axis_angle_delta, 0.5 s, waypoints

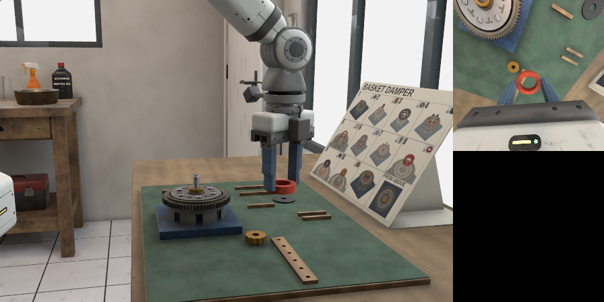R 634 176 941, 0 0 -100, 77 64 0, 51. Base. Camera 522 -593 1155, 2 98 -21, 100 -2 0

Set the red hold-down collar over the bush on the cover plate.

position: -11.9 6.1 3.9; rotation: 0.43 0.90 0.11 0.2; gripper: 4.1
base: 0.0 0.0 0.0
